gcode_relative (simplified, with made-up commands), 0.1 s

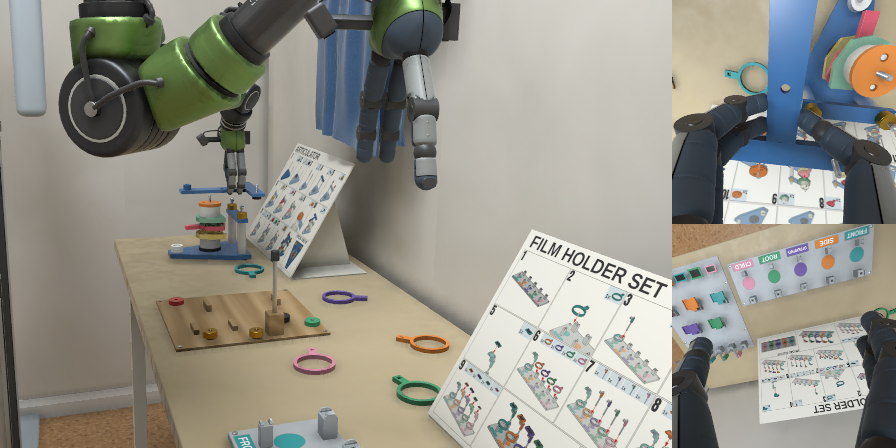R 301 -469 401, 0 1 -100, 14 99 1, 126, tips 0 -75 146, 12 74 147, -12 74 147. L 399 641 186, 0 -3 -100, -1 100 -3, 22, tips 0 19 144, 12 -20 146, -12 -20 146. Base. Camera 25 -1046 481, 35 91 -22, 94 -35 3

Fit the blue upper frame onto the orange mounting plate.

T1 G91 G1 X0.0 Y1.7 Z0.7 A-0.2 B0.0 C0.0 S126.1
T2 G91 G1 X0.0 Y1.4 Z-0.9 A-0.2 B0.0 C0.0 S7.1
M100 (base) -3.9 23.3 -0.1
